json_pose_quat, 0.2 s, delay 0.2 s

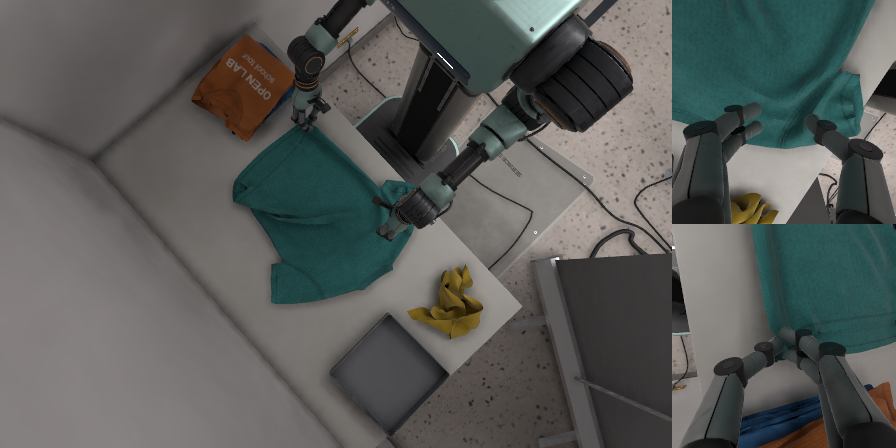R 271 -177 41, 29 27 -92, 95 1 31, 0, tips 0 -8 146, 12 3 148, -12 3 146. L 288 172 72, 10 -11 -99, -94 -34 -6, 47, tips 0 32 145, 12 -32 146, -12 -32 146. Base. Camera 496 179 1322, -7 -7 -99, -74 67 0
{"right": {"position": [0.271, -0.177, 0.041], "rotation": [0.012, 0.675, 0.709, 0.205], "gripper": 0.000, "thumb": [0.000, -0.008, 0.146], "index": [0.012, 0.003, 0.148], "middle": [-0.012, 0.003, 0.146]}, "left": {"position": [0.288, 0.172, 0.072], "rotation": [0.017, 0.816, -0.574, 0.075], "gripper": 0.047, "thumb": [0.000, 0.032, 0.145], "index": [0.012, -0.032, 0.146], "middle": [-0.012, -0.032, 0.146]}, "base": [0.000, 0.000, 0.000]}

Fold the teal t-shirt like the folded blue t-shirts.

{"right": {"position": [0.270, -0.177, 0.042], "gripper": 0.001, "thumb": [0.000, 0.007, 0.139], "index": [0.012, -0.010, 0.141], "middle": [-0.012, -0.005, 0.142]}, "left": {"position": [0.245, 0.153, 0.073], "rotation": [0.036, 0.813, -0.566, 0.128], "gripper": 0.036, "thumb": [0.000, 0.027, 0.145], "index": [0.012, -0.027, 0.146], "middle": [-0.012, -0.027, 0.146]}}
